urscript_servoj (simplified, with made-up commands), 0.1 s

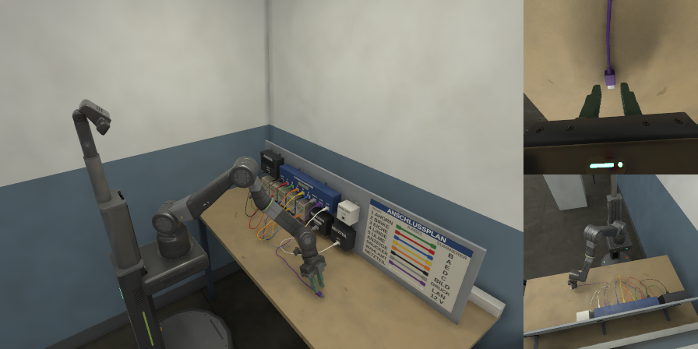R joints 44 62 70 -26 33 58, 469 -547 44, 4 -37 -93, 99 13 -1, 30. Torso joints 545. Base. Camera -244 -1195 1053, 50 74 -45, 82 -57 -3
servoj([0.7651, 1.0833, 1.2255, -0.4456, 0.5774, 1.0164])
rq_move(187)
set_torso([0.545])
set_base([0.000, 0.000, 0.0000])

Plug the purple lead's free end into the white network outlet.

servoj([0.7670, 1.1179, 1.2315, -0.4724, 0.5341, 1.0550])
